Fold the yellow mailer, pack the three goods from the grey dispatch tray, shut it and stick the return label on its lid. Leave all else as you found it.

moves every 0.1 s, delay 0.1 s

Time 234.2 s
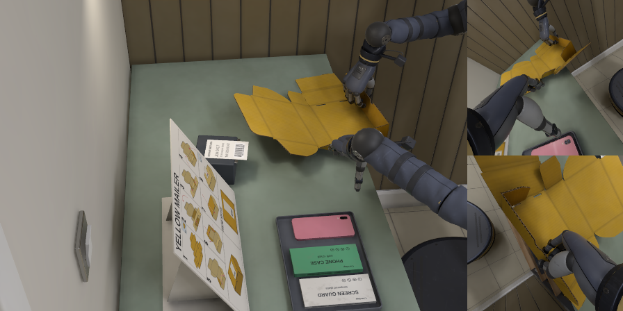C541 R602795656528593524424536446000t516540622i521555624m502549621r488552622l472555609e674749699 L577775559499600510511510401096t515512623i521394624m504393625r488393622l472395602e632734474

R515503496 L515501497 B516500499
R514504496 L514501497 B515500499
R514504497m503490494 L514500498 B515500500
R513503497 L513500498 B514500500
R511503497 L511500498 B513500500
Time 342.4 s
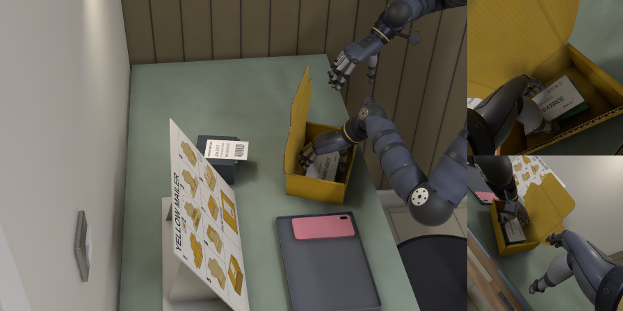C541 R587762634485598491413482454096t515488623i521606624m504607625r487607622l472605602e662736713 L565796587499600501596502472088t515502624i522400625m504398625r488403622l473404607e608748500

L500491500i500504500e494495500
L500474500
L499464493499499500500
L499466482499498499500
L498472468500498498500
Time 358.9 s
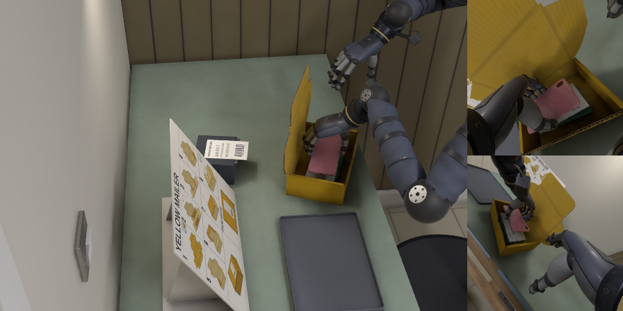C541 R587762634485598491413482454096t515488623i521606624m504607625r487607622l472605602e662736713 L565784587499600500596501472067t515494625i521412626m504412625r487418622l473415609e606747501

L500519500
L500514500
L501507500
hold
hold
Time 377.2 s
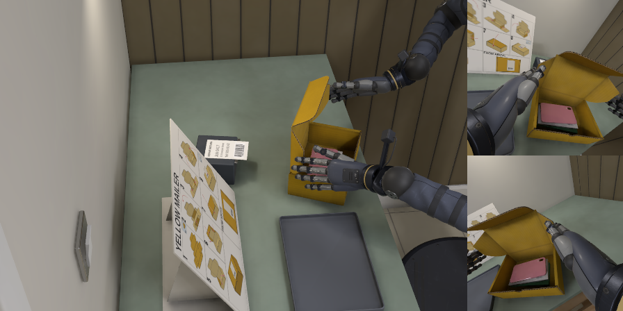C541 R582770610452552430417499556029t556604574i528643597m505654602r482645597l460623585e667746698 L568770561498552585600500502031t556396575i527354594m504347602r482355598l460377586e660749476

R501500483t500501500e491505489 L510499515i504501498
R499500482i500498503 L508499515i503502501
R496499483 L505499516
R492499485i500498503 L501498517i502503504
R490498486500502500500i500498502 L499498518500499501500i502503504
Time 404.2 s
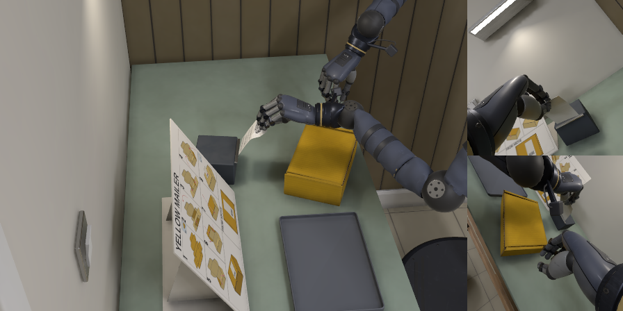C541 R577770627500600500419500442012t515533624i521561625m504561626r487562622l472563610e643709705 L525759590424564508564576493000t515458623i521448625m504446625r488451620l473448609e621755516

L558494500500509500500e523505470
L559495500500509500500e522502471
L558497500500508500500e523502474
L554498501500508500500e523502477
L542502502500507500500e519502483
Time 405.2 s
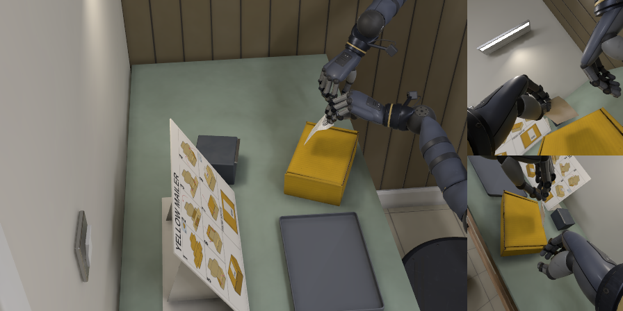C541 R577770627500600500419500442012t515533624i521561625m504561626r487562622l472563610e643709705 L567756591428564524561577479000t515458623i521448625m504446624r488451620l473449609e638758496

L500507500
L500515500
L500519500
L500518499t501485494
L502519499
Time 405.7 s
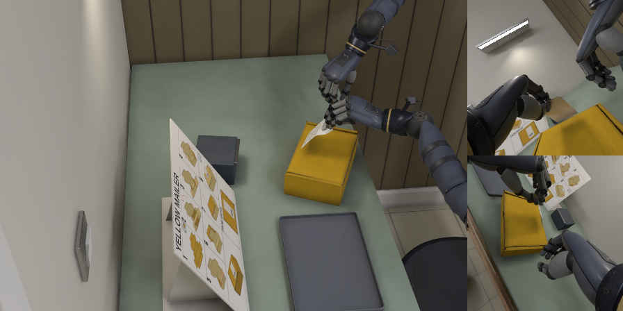C541 R577770627500600500419500442012t515533624i521561625m504561626r487562622l472563610e643709705 L567762591428565524561576480000t515458623i521448625m504446624r488451620l473449609e640759497

L504521498e507502498
L506519498
L506515498
L506512498t502484494
L506512498
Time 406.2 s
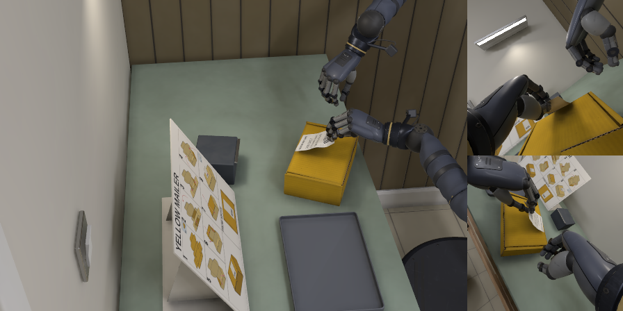C541 R577770627500600500419500442012t515533624i521561625m504561626r487562622l472563610e643709705 L569771590428564525561576480000t515458623i521448624m504447624r488451620l473449609e644760496

L509514497
L511517496
L511515496
R498500497 L510511497
R486502483501498499500 L506506499
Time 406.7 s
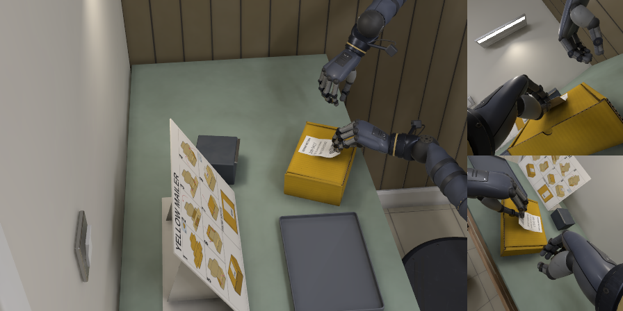C541 R577770627500600500419500442012t515533624i521561625m504561626r487562622l472563610e643709705 L574779588428564524561576480000t515458624i521448624m504446624r488451620l473449609e649761495

R473504467502496498500e466499467
R469505457502496498500
R472506454501497499500
R480508454
R486510458500499500500
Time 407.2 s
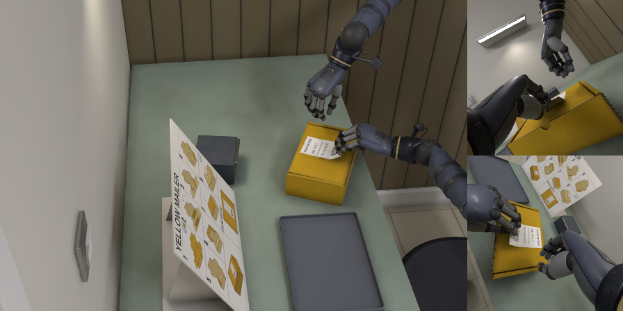C541 R564773608503600502422504437012t515533624i521561625m504561626r487562622l472563610e626711685 L575780588428564524561576480000t515458624i521448624m504447624r487450621l473449609e651761494

R491515468
R494519478e492509478 L500500500500501500500
R497516490
R499510497
R501507500
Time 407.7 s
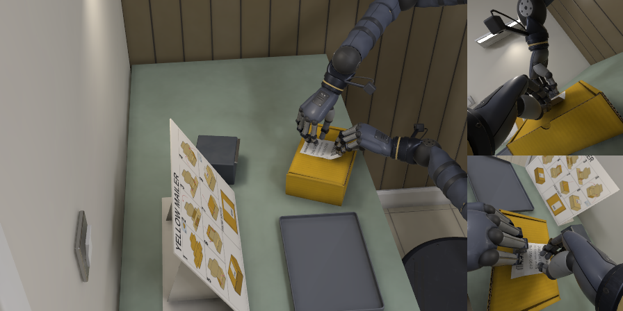C541 R560780595503600502423504437012t515533624i521561625m504561626r487562622l472563610e622715675 L575780588428564525561576479000t515458624i521448624m504447624r487450621l473449609e650761494

R501506500
R500506501 Lr501502499
R500506500
R500505501
R500505501
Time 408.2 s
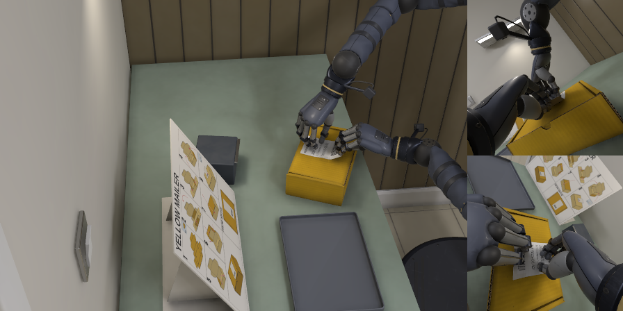C541 R560783595503600502423503437012t515533624i521560625m504560625r487562622l472563610e622717674 L575780588428564525561577479000t515458624i521448624m504447624r488450620l473449609e650761494

hold
Rt500500501i500501501
Rm500502501 Lt502488496i499508497m500503499r500501499
Ri500502501 L499498500500500498500t500496499i500503499m500501500r500501500
L498496500499500496500t500501500i500499500m500499500r500499500l500499500
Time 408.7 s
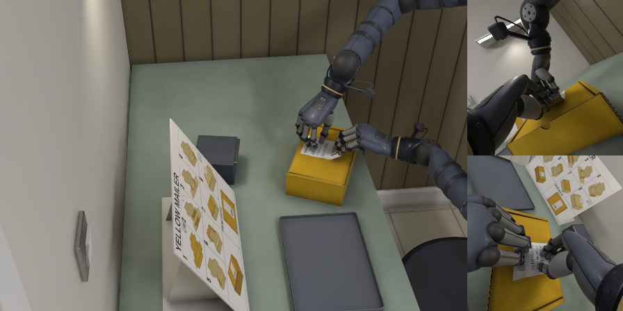C541 R560783595503600502423503437012t515533625i521559625m504560625r487562622l472563610e622717674 L575780588428564525561577479000t515459624i521448624m504447624r488450620l473449609e650761494

L497496501497500492500t500502500i500498500m500498500r500498500l500497500
Ri501503501m499502501 L497498501496499489500t500503500i500496500m500496500r500496500l500496500
L497500501496500487500t500504500i500495500m500495500r500495500l500495500e485494501
L497501501495500486500t500506500i500494501m500495501r500491501l500490500
L496501500495500486500t500507500i500495501m500496501
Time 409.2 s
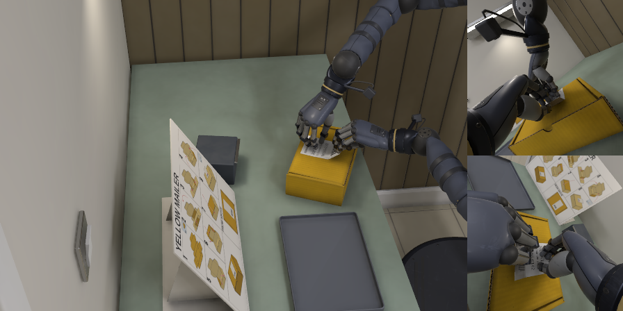C541 R560783595502600502423503437012t515533625i521560625m504560625r487562622l472563610e622717674 L574780588438576521572565476003t515462624i522444625m504444624r488446620l473445609e646760494

Rt500499499i500504500 L497501501496500487500t500506500m500497501r500494501
L499501500497500492500t500505500
Rm500503501 L502500499i500499500l500499500
Ri500504501 L505500498
Rm500502501 L506500498
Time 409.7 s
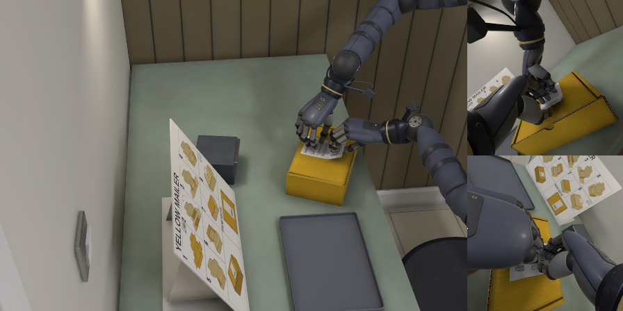C541 R560783595502600502423503437013t515532624i521560625m504560625r487562622l472563610e622717674 L574781588453587516582550472014t515469624i522440626m504439625r488438622l473437609e640758496

Rt500506499i500499500m501500500 L506500498
Rt501511497i500496499m500498500 L504500498t500499500
Rt501514496i499494498m500497499 L503501499t500497500
L503501499
Rt499491503i500503502m500503502 L503500499
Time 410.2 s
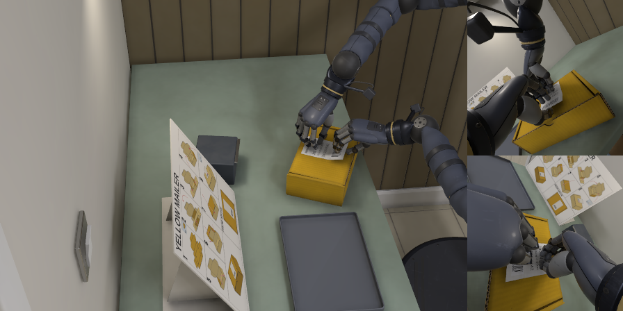C541 R560783595502600502423503437000t516543621i521557623m504558624r487562622l472563610e622717674 L577781587452587516582550472015t515469624i522439625m504439625r488438622l473436609e642758494

Ri501506503
Ri501507503m500505503
Rt500496501m500505502
Ri500507502m500505502
hold
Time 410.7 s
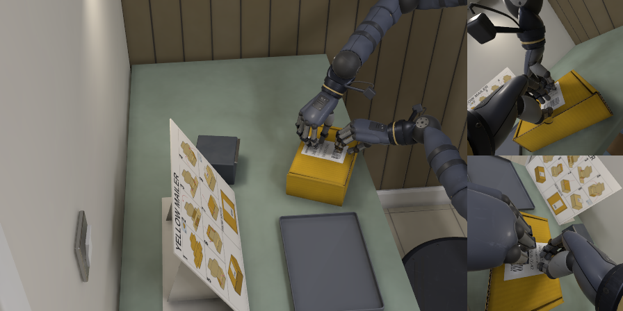C541 R560783595502600502423503437010t515533624i521558625m504559625r487562622l472563610e622717674 L578781587452586516582550472013t515468624i522439625m504439625r488438622l473436609e643758494

Ri500508502m500505502 L498501500
Ri501508502m500505502
Ri501509502m500505502 L498501500
hold
Rm500506502
Ri500509502
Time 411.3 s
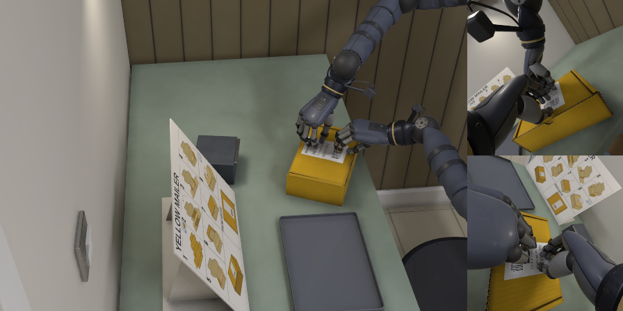C541 R560783595502600502423503437012t515533624i521560625m504561625r487562622l472563610e622717674 L577781587452586516582550472013t515468624i522439625m504439625r488438622l473436609e642758494

L502498499501500501500
Rm499505502 L508495497502500503500
Ri501509502 L512493495502500505500
L514492494502501505500e510498490
R505500499 L512490484501504504500e506486475
R515490496m500504502 L507485465500509502500e503462450
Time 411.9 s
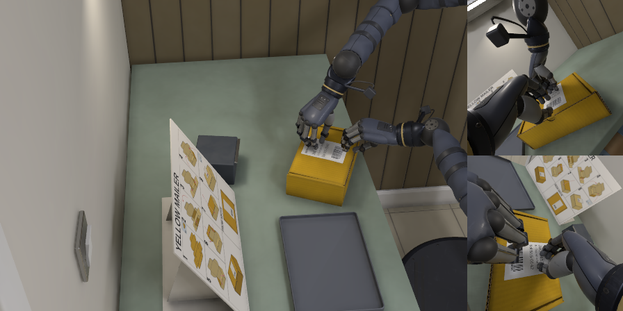C541 R560783595502600502423503437013t515533624i521561625m504562625r487562622l472563610e622717674 L582778586447583518579556473013t515468624i522439625m504439625r488438622l473436609e646758491

R522487492 L500483453500512499500e499442439
R524492491i499495499m500497499 L492483452499511497500e495435445
R519502494i499493498m500496498 L480487457497508494500
R509508498i499493498m500496498 L467491462496504492500
R501510500 L458493465495501490500
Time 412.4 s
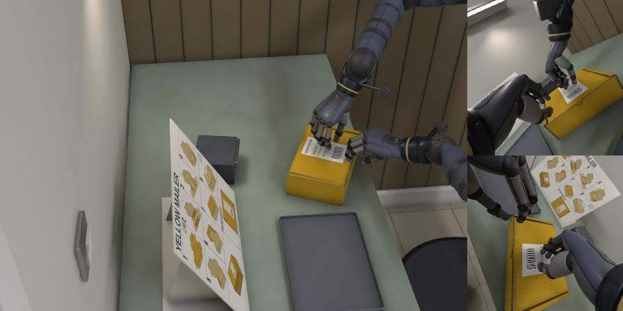C541 R570779592502600502423503437016t515533624i521564626m504563626r487562622l472563610e623716677 L580770564453585525574553459013t515468624i522439625m504439625r488438622l473436609e645731466

R499510500 L455494465494499490500
R504501498 L456494464494499490500
R511489496 L457494464495500490500
R517486495 L467494472496500492500
R520494494 L484496487
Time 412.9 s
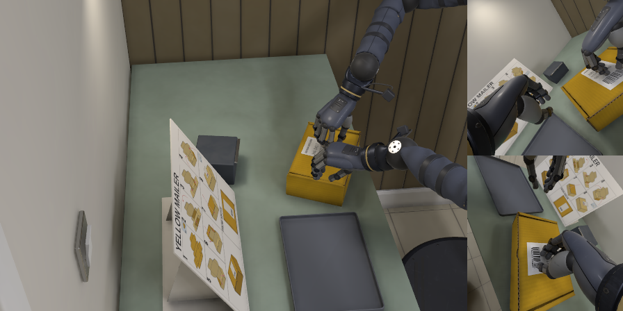C541 R572781591503600502423504437013t515533624i521561625m504561625r487562622l472563610e624717677 L557767545470594517582535454013t515468624i522439625m504439625r488438622l473436609e637713461

R517503495
R509507497
R502509500
R500509500
R500507500e500502499
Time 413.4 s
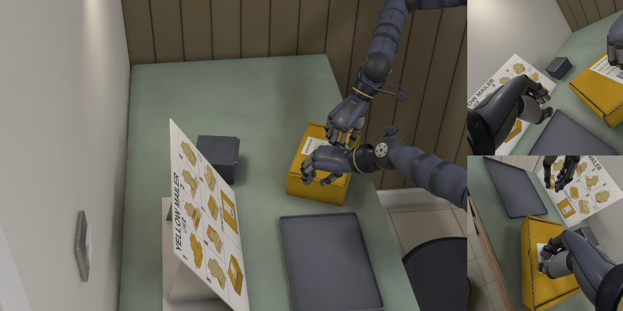C541 R578781589503600502423504437013t515533624i521561625m504561625r487562622l472563610e625719678 L554766542473595515583531454013t515468624i522439625m504439625r488438622l473436609e636711461

Re499499499
hold
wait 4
L501500500
hold
Ri501500501
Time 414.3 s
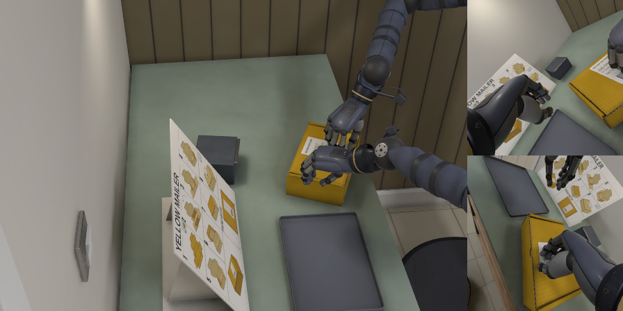C541 R578783589503600502423504437013t515533624i521561625m504561625r487562622l472563610e625720678 L554767542473595515583531454013t515468624i522439625m504439625r488438622l473436609e636711461

hold
hold
R500493500t500496500i500505500m500504500r500504500l500504500 Lt500505500i499495500m500495500r500495500l500495500
R500485500t500487500i500516500m500512501r500512500l500510500 Lt500513500i499487500m500487500r500487500l500489500
R500480500t500482500i500520500m500515501r500513500l501514500 Lt500517500i500483500m500485500r500487500l500485501
R502479504500501500500i500514500m500514500r500511500l500513500 Lm500486500r500488500l500487500
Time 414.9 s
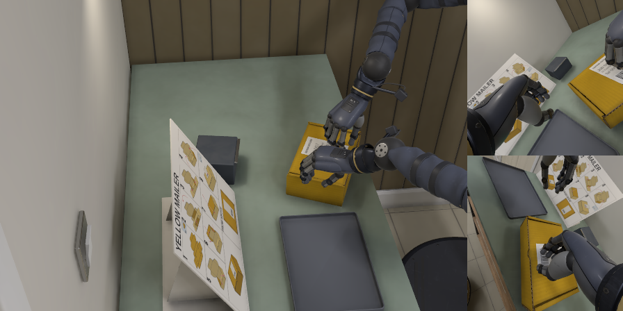C541 R578779589503600502423503437028t515526625i521570626m504568625r487569622l472570610e625718678 L554767542473595515583531454029t515475624i521431626m504431625r488430622l473429609e636711461

R507474522500503501500r500509500l500510499 Li500493500r500492500
R513470541499505501500e517481539
R517467552499506501500r500503500l500502500e525478547 Lm500499500
R518466554499506501500e531479547
R518466553499506501500e535478544
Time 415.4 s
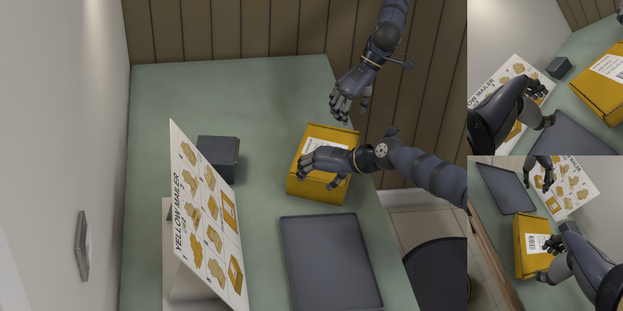C541 R584764606501600501418501443050t515514624i522579626m504579625r487580622l472582609e631710693 L554767542473595515583531454050t515485624i521421626m504420625r488420622l472419609e636711461

R516469549499506500500
R510481530500504500500
R504493511
L500500500
hold
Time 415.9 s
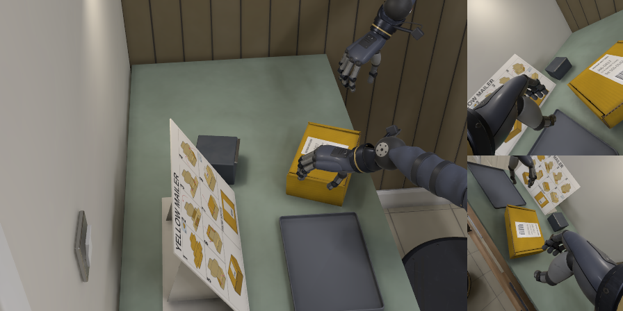C541 R589754622500600500414500449050t515514625i521579626m504579625r487580622l472582609e645702708 L554766542473595515583531454050t515486624i521421626m504420625r488420622l472419609e636711461

hold
hold
hold
hold
L500500500
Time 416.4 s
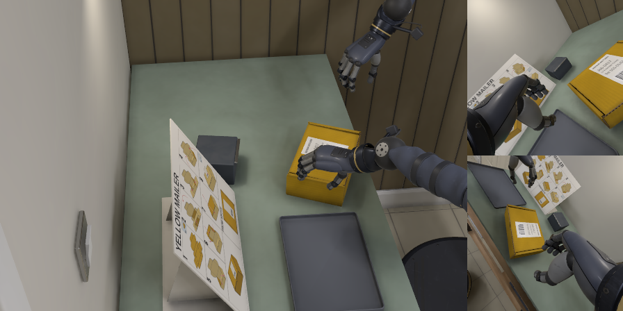C541 R589754622500600500414500449050t515514625i522579626m504579625r487580622l472582609e645702708 L554766542473595515583531454050t515486624i521421626m504420625r488420622l472419609e636711461

hold
hold
hold
hold
hold
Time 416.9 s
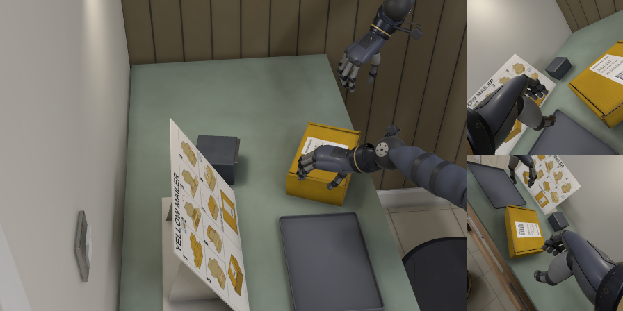C541 R589754622500600500414500449050t515514625i521579626m504579625r487580622l472582609e645702708 L554766542473595515583531454050t515486624i521421626m504420625r488420622l472419609e636711461

hold
hold
hold
hold
hold
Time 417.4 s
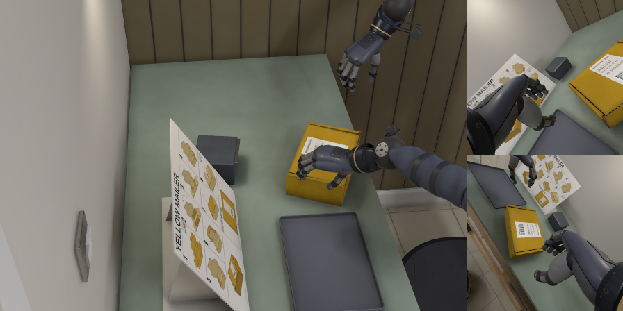C541 R589754622500600500414500448050t515514625i521579626m504579625r487580622l472582609e645702708 L554766542473595515583531454050t515486624i521421626m504420625r488420622l472419609e636711461

done
